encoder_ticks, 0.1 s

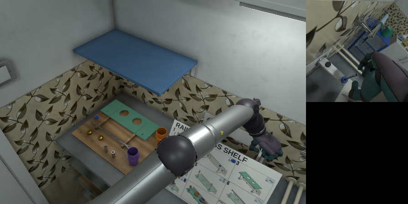R joints 25 59 19 43 -54 69 79, 707 -308 1066, 0 0 -100, 17 -99 0, 19, tips 17 23 106, 17 70 108, 6 43 75, -10 40 66, -21 39 59. Torso joints 742. Base. Camera 24 -288 1834, 59 44 -68, 60 -80 0
2335,2722,2270,2536,1439,2830,2944,19,17,23,106,17,70,108,6,43,75,-10,40,66,-21,39,59,742,0,0,2048

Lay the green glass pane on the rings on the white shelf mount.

2334,2716,2270,2528,1444,2841,2933,19,17,23,107,17,71,108,7,43,74,-10,40,66,-21,39,59,742,0,0,2048
